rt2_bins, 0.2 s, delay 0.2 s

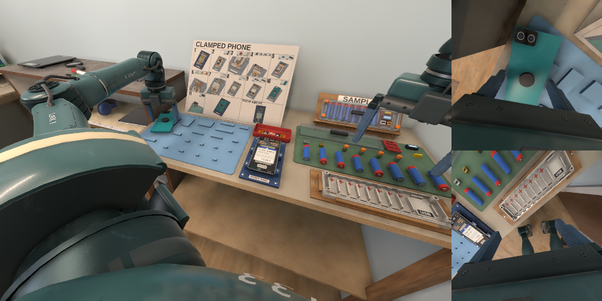R 479 38 175, 0 0 -100, 0 -100 0, 110. L 318 687 27, 1 1 -100, 74 -68 0, 84. Base. Head 48 40. Camera 86 63 380, 51 57 -64, 74 -67 0

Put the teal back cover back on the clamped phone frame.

0 128 128 128 128 128 128 0 128 128 128 128 128 128 153 128 128 128 128 128
